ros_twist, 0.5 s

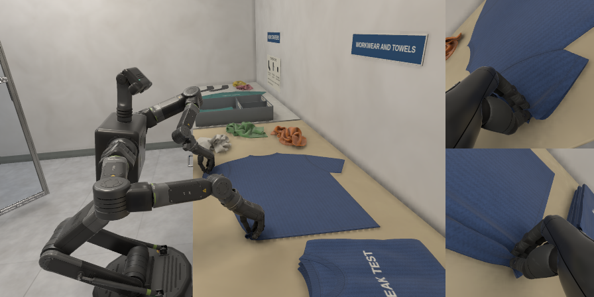R 513 -462 817, 0 0 -100, 100 0 0, 0, tips 15 38 125, 21 51 126, 5 50 126, -12 47 122, -28 49 109. L 396 33 816, 0 0 -100, -100 0 0, 0, tips 15 -36 124, 21 -49 125, 6 -48 125, -12 -47 122, -27 -49 109. Base. Camera 355 -1276 1458, 9 92 -37, 99 -12 -6

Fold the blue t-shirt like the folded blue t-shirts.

right_twist: {linear: {x: -0.005, y: 0.002, z: 0.024}, angular: {x: 0.00, y: 0.05, z: 0.00}}
right_gripper: {position: 0.000}
right_thumb: {thumb_x: 0.000, thumb_y: 0.000, thumb_z: 0.000}
right_index: {index_x: 0.000, index_y: 0.000, index_z: 0.000}
right_middle: {middle_x: 0.000, middle_y: 0.000, middle_z: 0.000}
right_ring: {ring_x: 0.000, ring_y: 0.000, ring_z: 0.000}
right_little: {little_x: 0.000, little_y: 0.000, little_z: 0.000}
left_twist: {linear: {x: -0.006, y: 0.000, z: 0.033}, angular: {x: 0.01, y: 0.06, z: 0.00}}
left_gripper: {position: 0.001}
left_thumb: {thumb_x: 0.000, thumb_y: -0.002, thumb_z: -0.002}
left_index: {index_x: 0.000, index_y: 0.002, index_z: -0.002}
left_middle: {middle_x: 0.000, middle_y: 0.002, middle_z: -0.001}
left_ring: {ring_x: 0.000, ring_y: 0.000, ring_z: 0.000}
left_little: {little_x: 0.000, little_y: 0.000, little_z: 0.000}
cmd_vel: {linear: {x: 0.000, y: 0.000}, angular: {z: 0.000}}
